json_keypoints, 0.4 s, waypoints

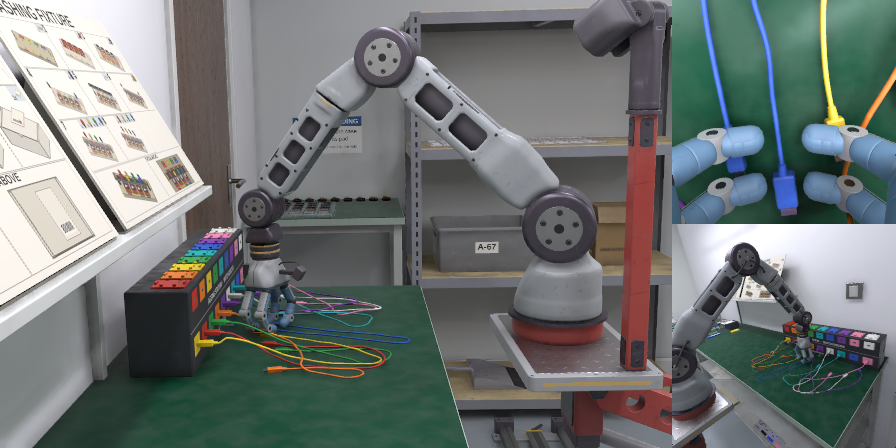R 821 -139 1, -3 2 -100, 46 89 1, 23, tips 18 -20 130, 18 19 130, -18 21 130, -18 -20 130. Base. Camera 656 1373 476, 2 -99 -17, -100 -1 -2
{"arm": {"points": [824.3, -142.4, 121.3, 810.8, -158.6, 1.2, 830.7, -120.2, 1.6], "thumb": [18.4, -19.8, 129.8], "index": [18.4, 19.4, 130.1], "middle": [-18.4, 20.7, 130.3], "ring": [-18.4, -20.0, 130.2]}, "base": [0.0, 0.0, 0.000]}

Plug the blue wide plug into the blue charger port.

{"arm": {"points": [825.2, -143.1, 114.2, 812.4, -154.9, -5.7, 827.9, -125.2, -5.6], "thumb": [18.4, -14.1, 130.2], "index": [18.4, 15.3, 130.9], "middle": [-18.4, 16.4, 130.8], "ring": [-18.4, -15.3, 130.3]}}
